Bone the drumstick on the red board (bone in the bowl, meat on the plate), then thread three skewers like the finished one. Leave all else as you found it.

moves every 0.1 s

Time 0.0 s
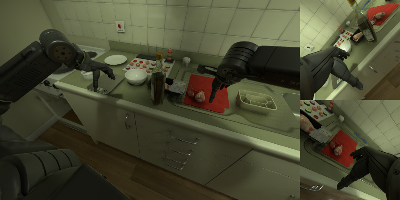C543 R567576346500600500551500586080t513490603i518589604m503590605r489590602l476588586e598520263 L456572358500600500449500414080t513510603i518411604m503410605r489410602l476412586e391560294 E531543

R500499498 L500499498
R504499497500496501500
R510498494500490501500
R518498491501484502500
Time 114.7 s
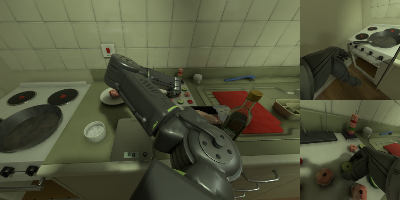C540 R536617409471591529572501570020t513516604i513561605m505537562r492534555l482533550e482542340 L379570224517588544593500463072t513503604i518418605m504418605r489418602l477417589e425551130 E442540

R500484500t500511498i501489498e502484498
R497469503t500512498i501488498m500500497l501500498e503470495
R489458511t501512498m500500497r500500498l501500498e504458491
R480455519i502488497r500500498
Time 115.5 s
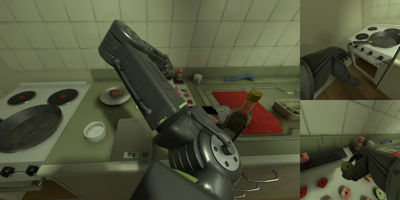C540 R521595423471591528572501570019t513517604i513559605m506537555r492533549l482533545e486522336 L379570224517588544593500463072t513503604i518418605m504418605r489418602l477417589e425551130 E442540

R462468538
R461469538
R460470537m500501499r499501499l500501499
R460473537
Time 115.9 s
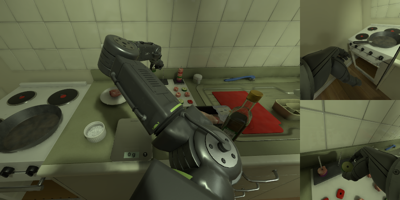C540 R507584437472592528571500570019t513517604i513559605m506537553r492534548l482534544e482529336 L379570224517588544593500463072t513503604i518418605m504418605r489418602l477417589e426551129 E442540

R460481538
R461491538
R467502531
R477508522
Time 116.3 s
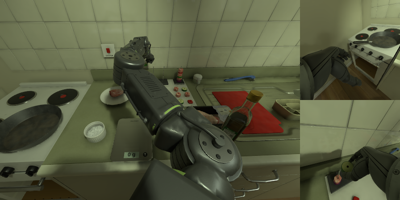C540 R495580448472592528571500570019t513517604i513559605m506538553r491534548l482534544e487541343 L379570224517588544593500463072t513503604i518418605m504418605r489418602l477417589e426551129 E442540

R488508511
hold
R500500500
hold
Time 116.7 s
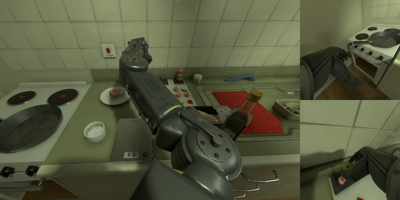C540 R492582451471591529571500570019t513517604i513559605m506538553r491534548l482534544e490544346 L379570224517588544593500463072t513503604i518418605m504418605r489418602l477417589e426551129 E442540

hold
R501500498
R500501497
R500503496t502512498r500501499l500501499
R500508497
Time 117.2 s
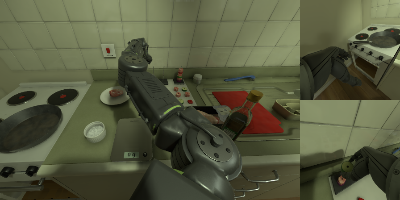C540 R492583451471591529571500570019t513517604i513559605m506538553r491534548l482534543e489544345 L379570224517588544593500463072t513503604i518418605m504418605r489418602l477417589e425551129 E442540

R501518498e499507502
R501529499e500512503
R501540499
R501546499
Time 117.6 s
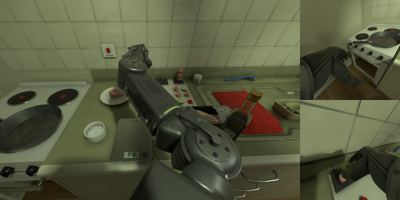C540 R492592450471591529571500570019t514516604i513559605m506538553r492535547l482535543e489548345 L379570224517588544593500463072t513503604i518418605m504418605r489418602l477417589e425551129 E442540

R501543499
R501535499
R502521498
R502509498
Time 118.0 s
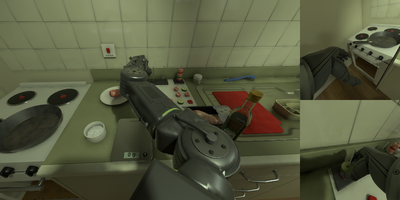C540 R492604450471591529571500570019t514516604i513559605m506538553r492535547l482535543e489556346 L379570224517588544593500463072t513503604i518418605m504418605r489418602l477417589e426551129 E442540

hold
hold
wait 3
R501500499t500506499i500495499r500501500
Rt499500500i500499500r500500499
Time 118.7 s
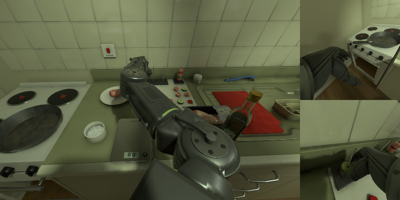C540 R492606450471591529571500570019t514516604i513559605m506538553r492535547l482535543e489556346 L379570224517588544593500463072t513503604i518418605m504418605r489418602l477417589e425551129 E442540

Rt500499500i500501500r500499500
R502498498t500498500i500501500r500499500
R508495492t500498500i500502500
R514493483t500498500i500502500
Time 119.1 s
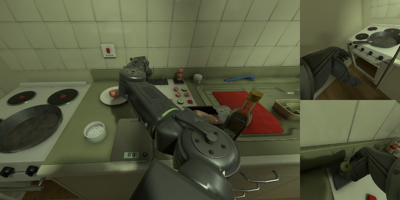C540 R493605449471591529571500570024t513513605i513562605m506538553r492534547l482535543e488556345 L379570224517588544593500463072t513503604i518418605m504418605r489418602l477417589e425551129 E442540

R516493469t500493500i500509500m500499503r500500503l500499503e472470480
R515496458i500509500m500499506
R513499449t499495500m500499506r500499506l501499505
R514502445i500503500m500500505
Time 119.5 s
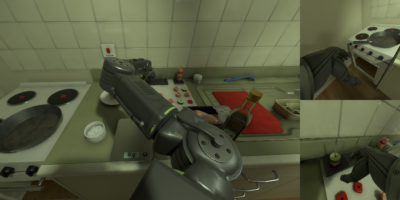C540 R498604435471591530571500570033t513507605i513571605m506536559r492534552l482534547e478544338 L379570224517588544593500463072t513503604i518418605m504418605r489418602l477417589e426551129 E442540

R516504444m500500504r500500502l500500502
R518505443r500500502l500500501
R520506443498501499500l500500501
R520507446
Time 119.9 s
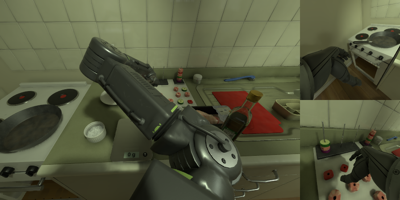C540 R504606416471591529572500570034t513507605i513571605m506536562r492533554l482534549e474529329 L379570224517588544593500463072t513503604i518418605m504418605r489418602l477417589e425551129 E442540

R517509457499500499500r500500501
R512510470r500500501l500500501
R507508484
Rl500499501
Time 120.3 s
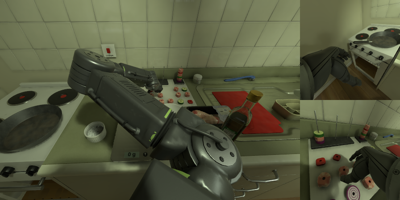C540 R507609406472591529572500570034t513507605i513571605m506536562r492533555l482534550e468534323 L379570224517588544593500463072t513503604i518418605m504418605r489418602l477417589e426551130 E442540

hold
hold
hold
R499508502t500502500i500497500
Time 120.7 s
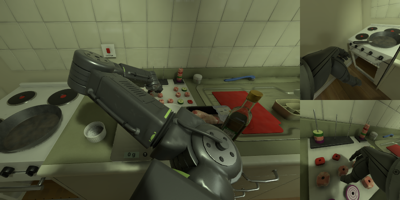C540 R507609406472591529572500570034t513507605i513571605m506536562r492533555l482533550e467534323 L379570224517588544593500463072t513503604i518418605m504418605r489418602l477417589e425551130 E442540

R498516503t500505500i500495500
R498520504i500495500
R498519503t500504500i500495500
R499513502t500504500i500495500
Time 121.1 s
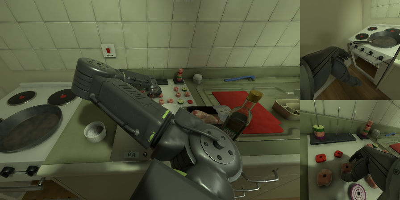C540 R506615407472592529572500570027t513511605i513566605m506536562r492533555l482533550e467539324 L379570224517588544593500463072t513503604i518418605m504418605r489418602l477417589e426551129 E442540

R500507501t500504500i500495500
R501503500t500504500i500495500
Rt500504500i500495500
Rt500504500i500495500
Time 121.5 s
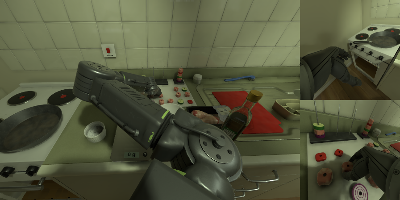C540 R506617408472592529572500570020t513516605i513560605m506536562r492533555l482533550e467541324 L379570224517588544593500463072t513503604i518418605m504418605r489418602l477417589e426551130 E442540

R501499500t500505500i500495500
Rt500502499i500498499
R501497500t500506498i501494498m500500499r500501499l501500499
R501485501t500511498i501489497m500500497r500500498l501500498e505482501
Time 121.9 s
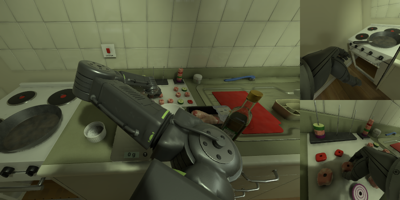C540 R506616408472592529572500570017t513517604i513558605m506537562r492534555l482533550e467541324 L379570224517588544593500463072t513503604i518418605m504418605r489418602l477417589e426551129 E442540

R500470504t501512498r500500497
R497457512i501489497m500500497l501500498
R494452521t501512498m500500497r500500498l501500498
R490453533i502488497r500500498e531456510
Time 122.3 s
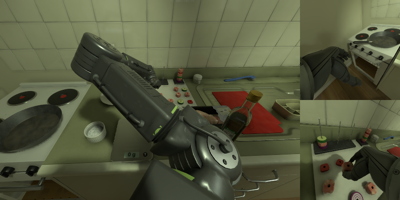C540 R504602413472592529572500570016t513518604i512557605m506537558r492533552l483533547e473526325 L379570224517588544593500463072t513503604i518418605m504418605r489418602l477417589e426551130 E442540

R488455541m500500497r500500498l500500498
R487459545
R486461545m500500497r500500498l500500498
R485462545
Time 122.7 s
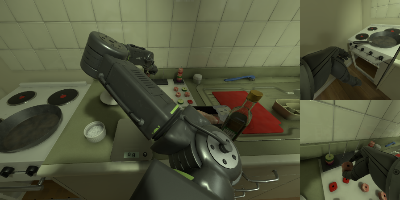C540 R499588428472592528571500570016t513518604i513557605m506537555r492533550l482533545e476526329 L379570224517588544593500463072t513503604i518418605m504418605r489418602l477417589e426551129 E442540

R486464546
R486475549m500501499r500501499l500501499
R486487550501500501500
R488500541
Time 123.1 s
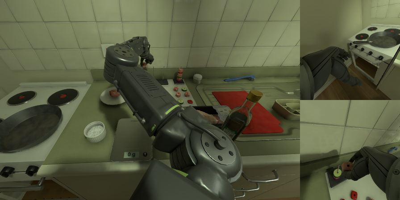C540 R494579445472592528572500570016t513518604i513557605m506538553r492534548l482534544e482536339 L379570224517588544593500463072t513503604i518418605m504418605r489418602l477417589e426551129 E442540

R491508529
R495508515r499501499l500501499
hold
hold
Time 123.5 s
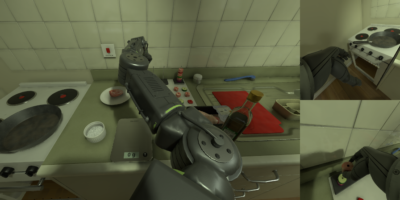C540 R492582451472592529572500570016t513518604i513557605m506538553r491535548l482535543e490543345 L379570224517588544593500463072t513503604i518418605m504418605r489418602l477417589e425551129 E442540

R501499499
hold
Rr500501499
hold
R501500498
R501501497
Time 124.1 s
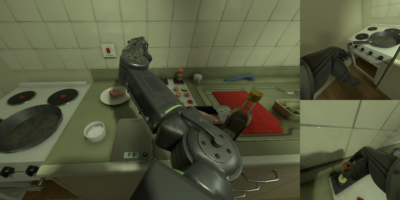C540 R492582451471591529572500570016t513518604i513557605m506538553r491536547l482535543e490543345 L379570224517588544593500463072t513503604i518418605m504418605r489418602l477417589e425551129 E442540

R501504497
R501508498
R501516498e499505502
R501525499
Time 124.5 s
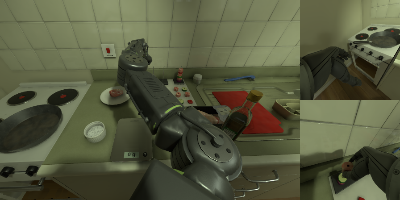C540 R492584450471591529572500570016t513518604i513557605m506538553r491536547l482535543e489544345 L379570224517588544593500463072t513503604i518418605m504418605r489418602l477417589e426551129 E442540

R501534499
R501539498
R501537498
R501530499
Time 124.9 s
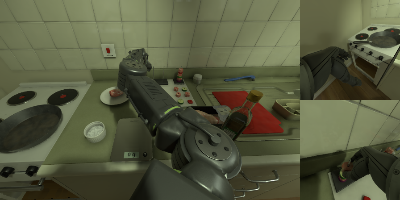C540 R492597450471591529572500570016t513518604i513557605m506538553r491536547l482535543e489550345 L379570224517588544593500463072t513503604i518418605m504418605r489418602l477417589e425551129 E442540

R501518499
hold
hold
hold
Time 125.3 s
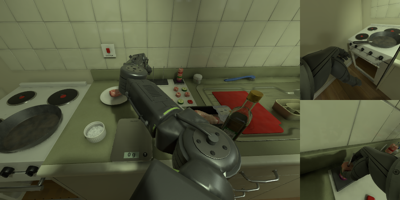C540 R492602450471591529572500570016t513518604i513557605m506538553r491536547l482535543e489553346 L379570224517588544593500463072t513503604i518418605m504418605r489418602l477417589e425551129 E442540

hold
hold
R501500499t500506499i501494499
Rt501500500i500499500
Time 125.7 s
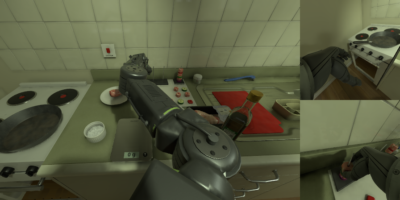C540 R492602450471591529572500570016t513518604i513557605m506538553r491536547l482535543e489553346 L379570224517588544593500463072t513503604i518418605m504418605r489418602l477417589e425551129 E442540

Rt500499500i500501500
R503498497t500498500i500501500
R510495489t500498500i500502500
R517493478t500498500i500503500e480474486
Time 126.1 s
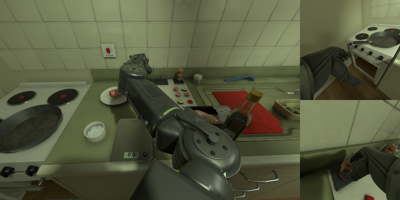C540 R492602450471591529572500570020t513516605i513559605m506538553r491536547l482535543e488552345 L379570224517588544593500463072t513503604i518418605m504418605r489418602l477417589e425551129 E442540

R518494462t500493500i500509500m500499503r500500502l500500502
R517499449t500493500i500510500m500500505r500499503l500499503
R521510443i500508500m500500505r500498506l500498505
R527520446m500500505r500500504e501451485
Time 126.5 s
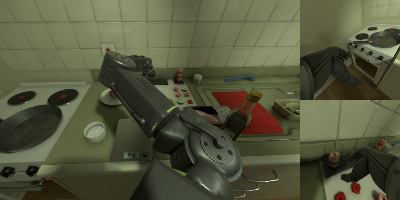C540 R498601437471591530571500570030t513510605i513568605m506537557r492535549l482534545e479538336 L379570224517588544593500463072t513503604i518418605m504418605r489418602l477417589e426551129 E442540

R526526457m500499504r500500502l500500502e514461497
R521526470r500500502l501500501e514479503
R514518483t499500500m499500502l501500501e506494502
Re501500501
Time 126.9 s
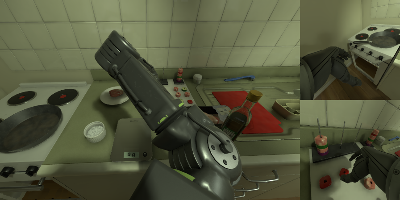C540 R506609424471591529572500570032t513508605i513570605m505536562r492534554l482533548e482528336 L379570224517588544593500463072t513503604i518418605m504418605r489418602l477417589e425551129 E442540

Rm500500501r500500502l500500501
Rl500500501
hold
hold
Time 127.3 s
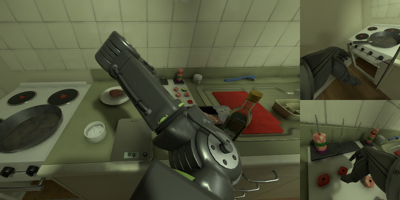C540 R507610423471591529572500570032t512508605i513570605m505536562r492534555l482533550e483528336 L379570224517588544593500463072t513503604i518418605m504418605r489418602l477417589e426551129 E442540

R501500499
R500504500t500505500i500495500e498506501
R498511502e493517501
R497517503i500495500e491523502
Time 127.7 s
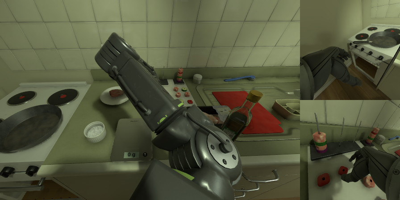C540 R506611423471591529572500570029t512510605i513568605m505536563r492534555l482533550e482529336 L379570224517588544593500463072t513503604i518418605m504418605r489418602l477417589e425551129 E442540

R497519503t500504500i500495500e493523503
R498516502t500504500i500495500e496516502
R500510501t500504500i500495500e498510501
R501505499t500504500i500495500e499506501
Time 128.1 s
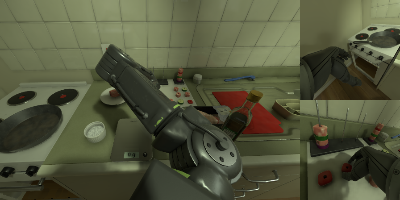C540 R505617424471591529572500570021t512515605i513562605m505536562r492534555l482533550e480536337 L379570224517588544593500463072t513503604i518418605m504418605r489418602l477417589e426551129 E442540

R501501499500500500500t500505500i500495500e500501500
Rt500501500i500499500
Rt500505499i501495499m500500499r500500499
Rt500509498i501490498m500500497r500500497l500500498
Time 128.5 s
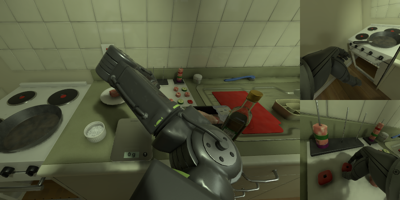C540 R505618424472591529572500570018t513517605i513559606m506536562r492534555l482533550e480536337 L379570224517588544593500463072t513503604i518418605m504418605r489418602l477417589e425551130 E442540

Rt500512497i501488497l501500498
R501492500t500510498i501491498m500500497e499496498
R501477502t500507499i501494499m500500497r500500498l501500498e501486496
R498461506t501505499i501495499r500500498e500480493
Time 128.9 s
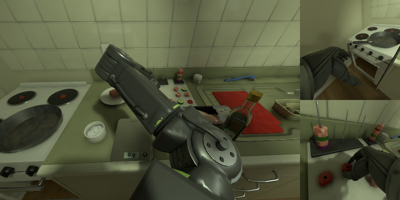C540 R505615424472591529572500570016t512518604i513558605m506536558r492534552l483533548e480535336 L379570224517588544593500463072t513503604i518418605m504418605r489418602l477417589e425551129 E442540

R496450510m500500498r500500498l500500498
R492445516m500501498r500501498l500501499
R490445522
R487447528t500506499i500494499l500501499
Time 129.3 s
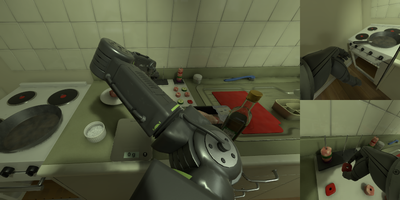C540 R503599429471591529571500570017t513518604i513558605m506537556r492535550l482534546e478531334 L379570224517588544593500463072t513503604i518418605m504418605r489418602l477417589e425551130 E442540

R486449530t501508499i501493498
R484457535t501509499i501491498m500500499r500501499
R481471542t501510498i501490497m500500498r500501498l500501499
R481487541t501511498i501489498l500501498
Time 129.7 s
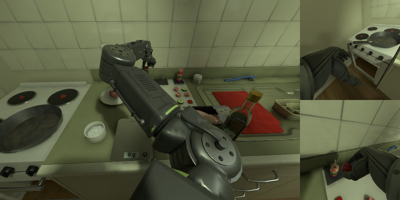C540 R498583440472592528572501570017t513518604i513558605m506537555r492535549l482534545e481536338 L379570224517588544593500463072t513503604i518418605m504418605r489418602l477417589e426551129 E442540

R485501533t501513497i501488497m500500498
R490507521r499500499
hold
R499502502i502488497
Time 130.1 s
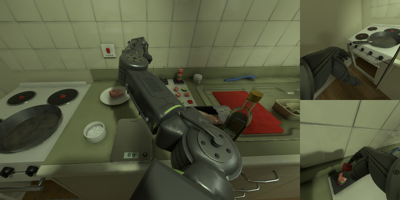C540 R492582451472592528572500570016t513519604i512557605m506537553r491536548l482535543e490544345 L379570224517588544593500463072t513503604i518418605m504418605r489418602l477417589e425551129 E442540

Rt501510498i502490497
Rt500506499i501494499
Rt501505499i501495499m500500501r500500501l500499501
R501500499m500500502
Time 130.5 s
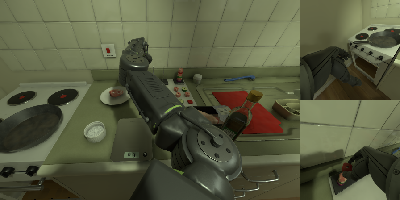C540 R492583451472592529572500570016t512519604i513558605m506537553r491536548l482535543e490544346 L379570224517588544593500463072t513503604i518418605m504418605r489418602l477417589e426551129 E442540

R500500497m500500503r500500502l501499502
R499502496
R499505497
R500513498
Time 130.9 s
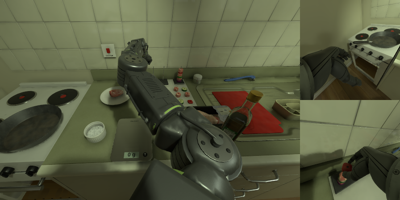C540 R491584450472591529572500570017t513518604i513558605m506537556r491536550l482534545e489544345 L379570224517588544593500463072t513503604i518418605m504418605r489418602l477417589e425551129 E442540

R501524499
R501532499
R501535499
R501527499
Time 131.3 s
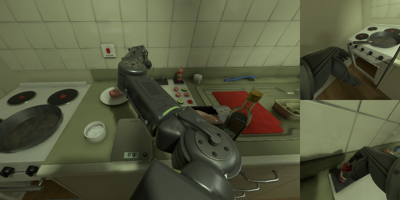C540 R491592450472591529572500570017t513518604i513558605m506537556r491536550l482534545e488550345 L379570224517588544593500463072t513503604i518418605m504418605r489418602l477417589e425551129 E442540

R501515499
hold
hold
hold
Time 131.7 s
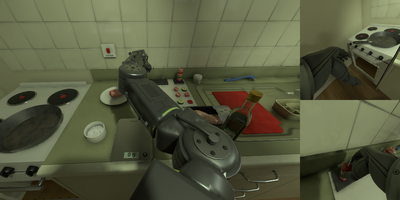C540 R491597450472591529572500570017t513518604i513558605m506537556r491536550l482534545e488552345 L379570224517588544593500463072t513503604i518418605m504418605r489418602l477417589e426551129 E442540

R501500498t500504499i500496499
R501501499t500501500i500498500
R501500499t500499500i500501500e502497501
R502498498t500499500i500501500
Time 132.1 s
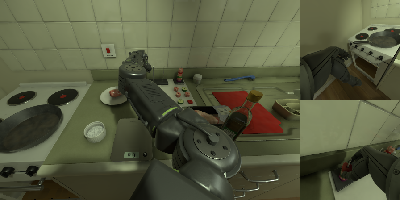C540 R491598450472591529572500570019t513517604i513559606m506537556r491536550l482534545e488552345 L379570224517588544593500463072t513503604i518418605m504418605r489418602l477417589e426551129 E442540

R509495490t500498500i500502500
R517493479t500498500i500502500
R519494463t500495500i500507500m500500501r500500501l500500501
R518497450t500490500i500511500m500499503r500498503l500499502
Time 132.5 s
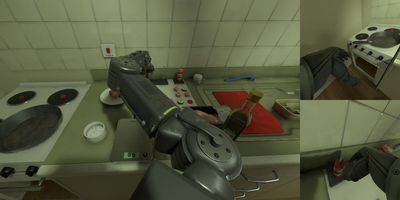C540 R495596444471591529571500570023t513515604i513562606m506537556r491536550l482534545e482545341 L379570224517588544593500463072t513503604i518418605m504418605r489418602l477417589e425551129 E442540

R523504444t500492500m500499504r500499504l500499503e476458470
R531511445t500495500m500500504l500499503e492453478
R539517448m500500503r500499502e510450489
R543521450m500500502r500500502e512463494
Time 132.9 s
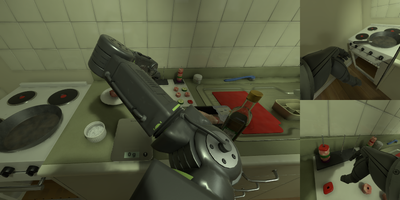C540 R506599425471591530571500570034t512507604i513571606m506537561r491534554l482533549e479529333 L379570224517588544593500463072t513503604i518418605m504418605r489418602l477417589e426551130 E442540

R545522451l501500501
R544522453m500500501r500500501
R535519462
R525517473
